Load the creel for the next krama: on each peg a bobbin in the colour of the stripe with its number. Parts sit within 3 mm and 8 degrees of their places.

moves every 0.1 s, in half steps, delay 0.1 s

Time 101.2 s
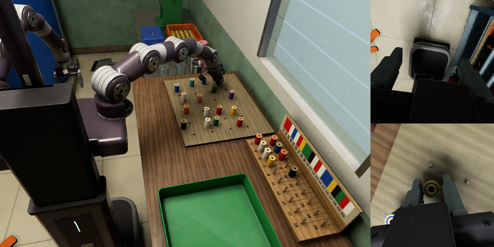C543 R557706559534586537574500433034e496626490 L360707530500600500597500522094e356598483

R499498498500500500487
hold
hold
hold
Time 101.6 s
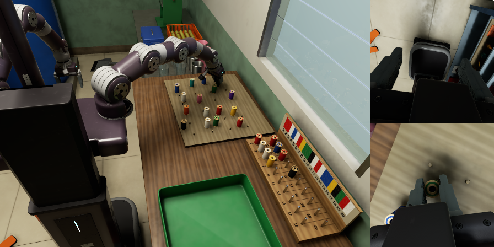C543 R557705558534587537574500433025e496626490 L360707530500600500597500522094e356598483

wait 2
R498490499
R499476498
R499462498
R499452496
R501436490
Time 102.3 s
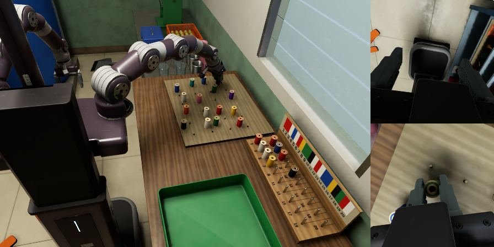C543 R557698559534586537574500433025e495620490 L360707530500600500597500522094e356598483

R506430477499504502500
R517440451499508502500
R528458427500512500500
R534478410500514500500
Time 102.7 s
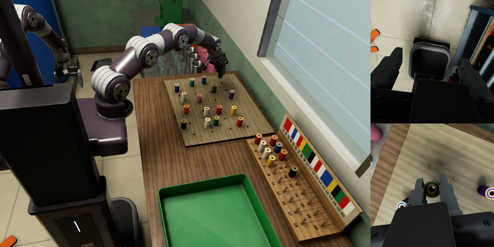C543 R561686549536586536570500429025e496607484 L360707530500600500597500522094e356598483

R537494398498516499500
R538500394498518499500
R538502394498518499500
R538502394498518499500
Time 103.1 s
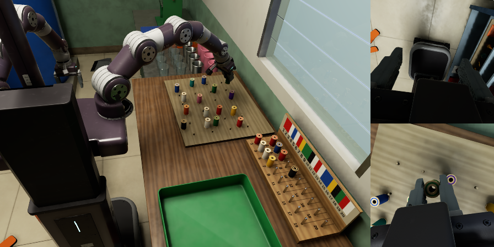C543 R570685527540586531561500421025e499599474 L360707530500600500597500522094e356598483

R540500395498518499500
R541500393498518499500
R538502394498518499500
R538502394500518500500
